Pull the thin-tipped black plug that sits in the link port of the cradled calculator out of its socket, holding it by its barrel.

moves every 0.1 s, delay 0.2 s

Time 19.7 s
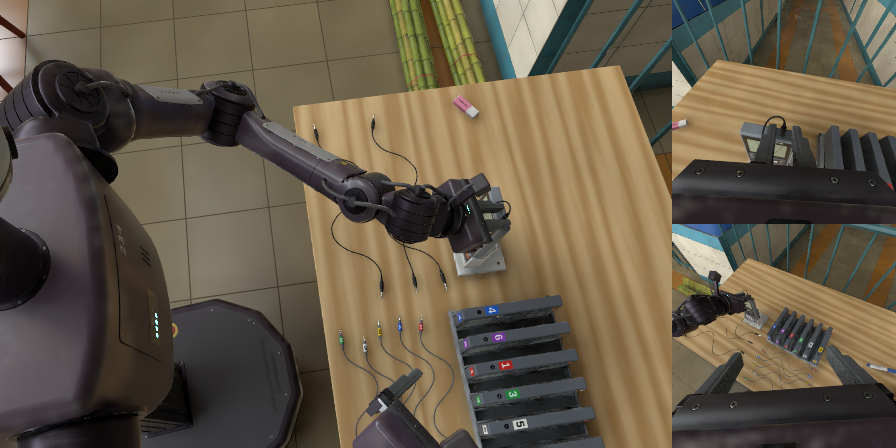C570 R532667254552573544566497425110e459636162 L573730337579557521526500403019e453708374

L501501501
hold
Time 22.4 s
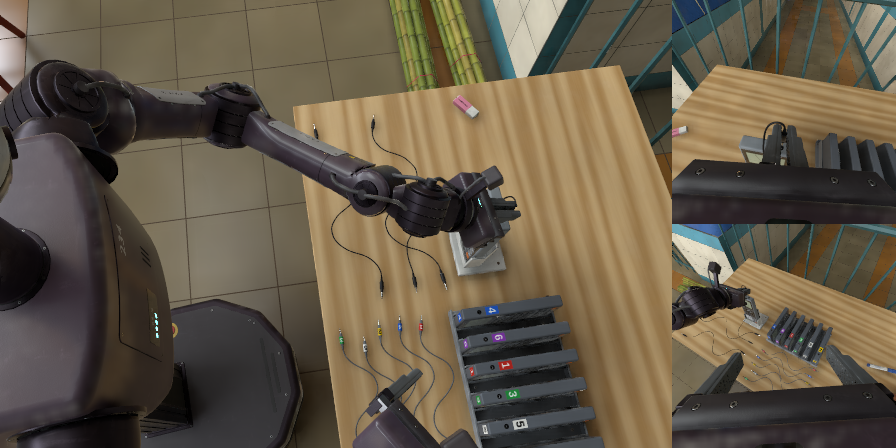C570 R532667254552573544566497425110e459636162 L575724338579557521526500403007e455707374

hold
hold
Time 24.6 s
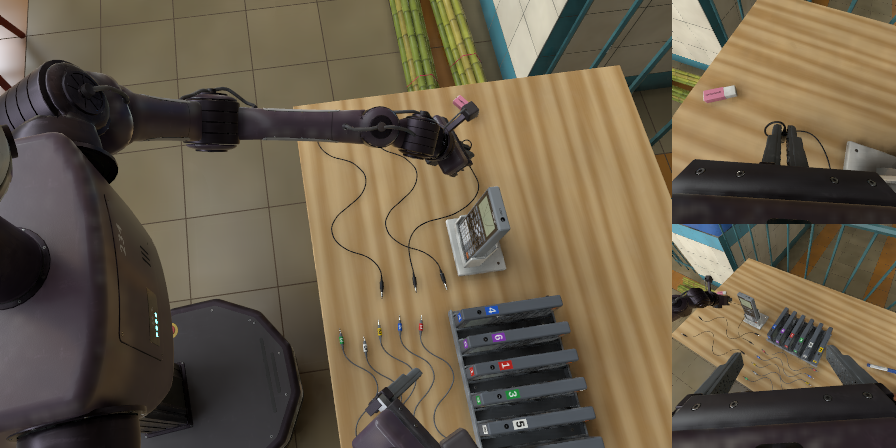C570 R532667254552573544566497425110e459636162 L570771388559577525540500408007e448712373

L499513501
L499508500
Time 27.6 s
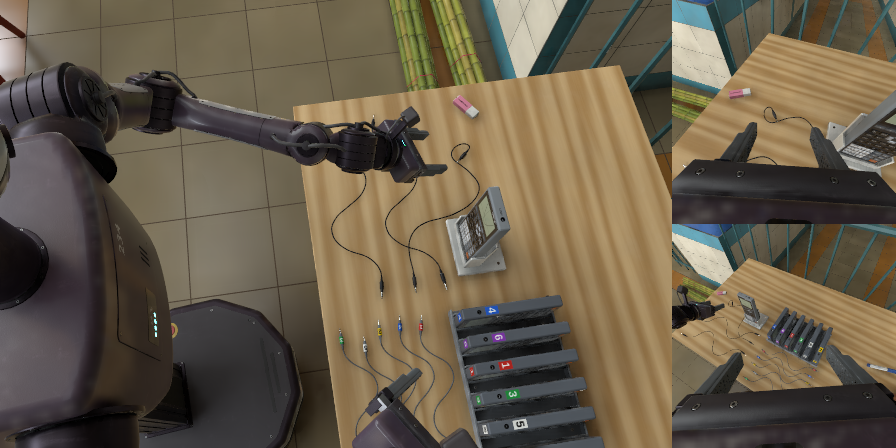C570 R532667254552573544566497425110e459636162 L549751380573561530539500408070e420714384

hold
hold
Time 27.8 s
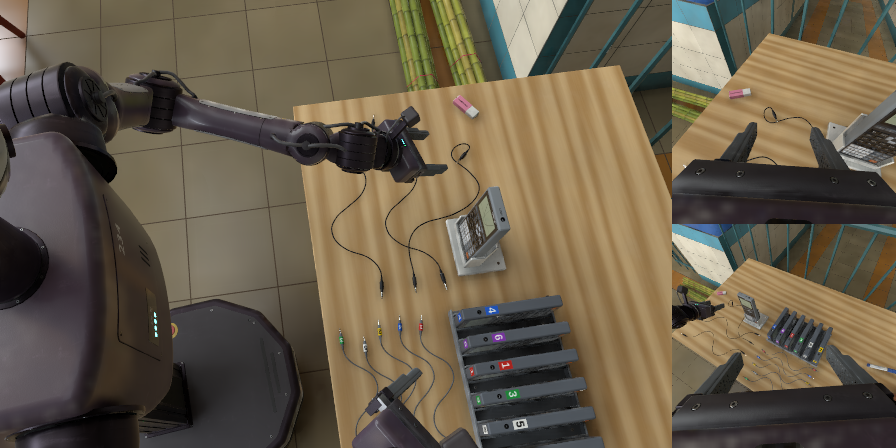C570 R532667254552573544566497425110e459636162 L549751380573561530539499408070e421714384

hold
hold
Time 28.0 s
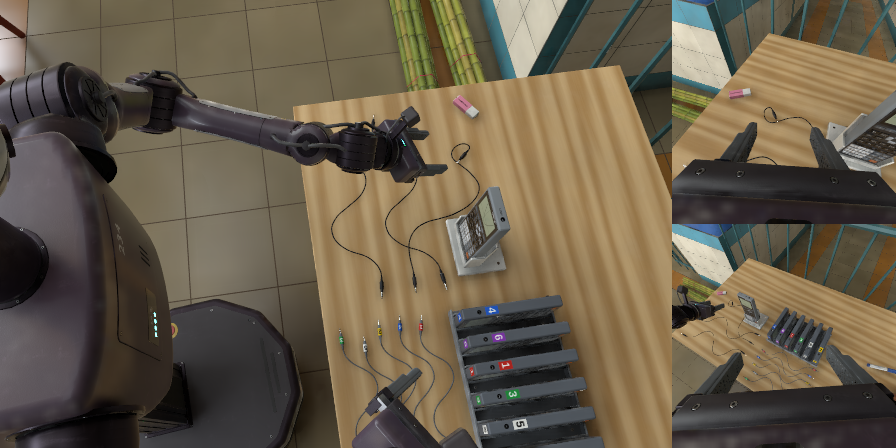C570 R532667254552573544566497425110e459636162 L549751380573561530539499408070e421714384

hold
hold
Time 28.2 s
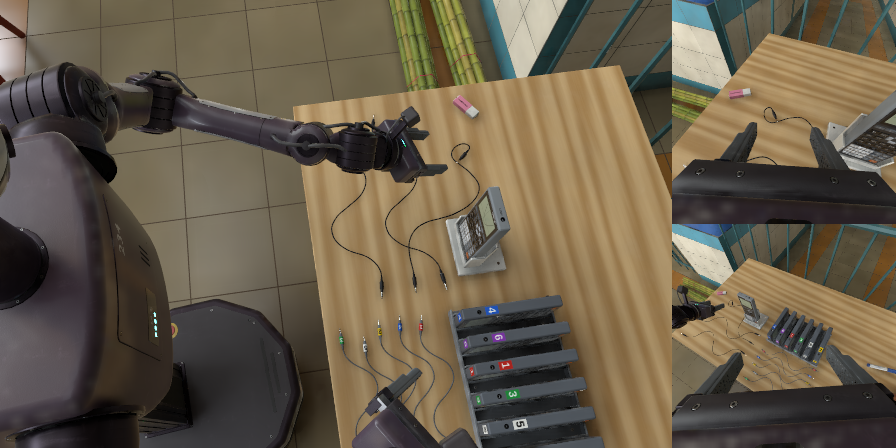C570 R532667254552573544566497425110e459636162 L549751380573561530539499408070e421714384

hold
hold
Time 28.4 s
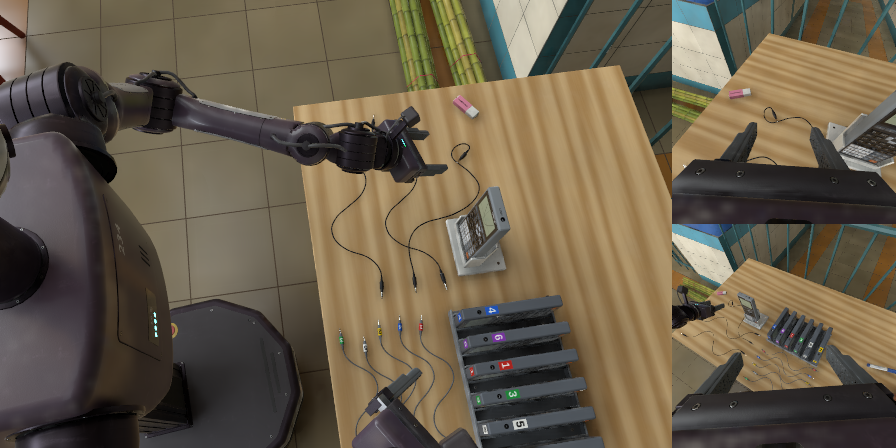C570 R532667254552573544566497425110e459636162 L549751380573561530539499408070e421714384

hold
hold
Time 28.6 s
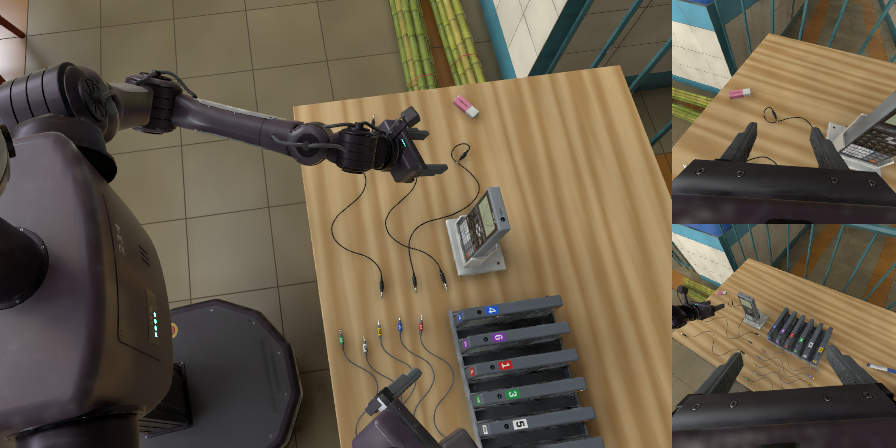C570 R532667254552573544566497425110e459636162 L549751380573561530539499408070e421714384

hold
hold
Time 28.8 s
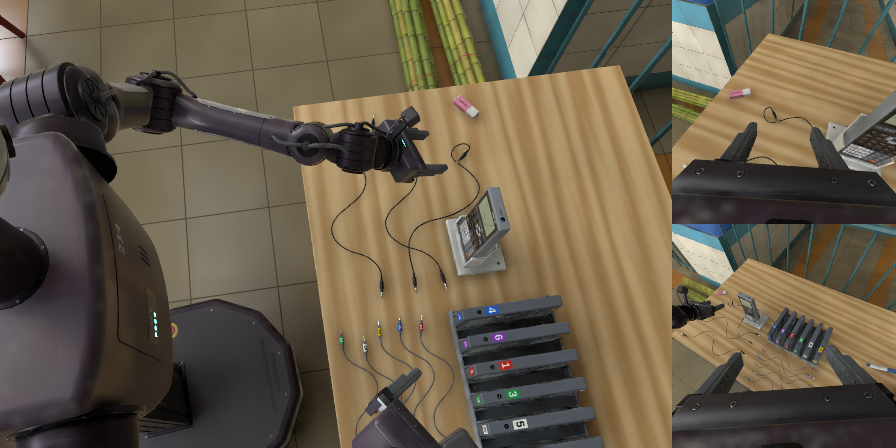C570 R532667254552573544566497425110e459636162 L549751380573561530539499408070e421714384

hold
hold
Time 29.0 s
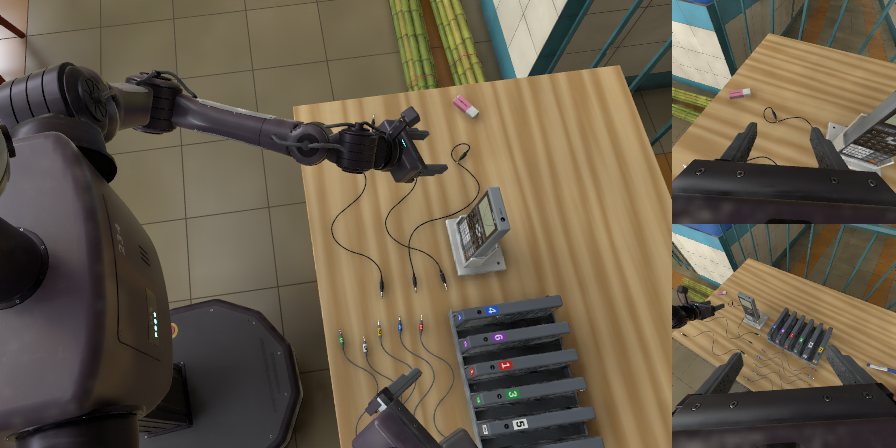C570 R532667254552573544566497425110e459636162 L549751380573561530539499408070e421714384

hold
hold
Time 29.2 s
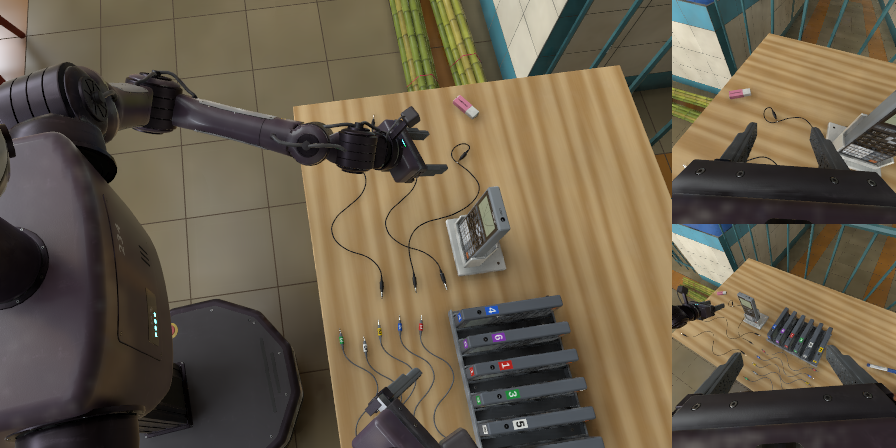C570 R532667254552573544566497425110e459636162 L549751380573561530539499408070e421714384

done
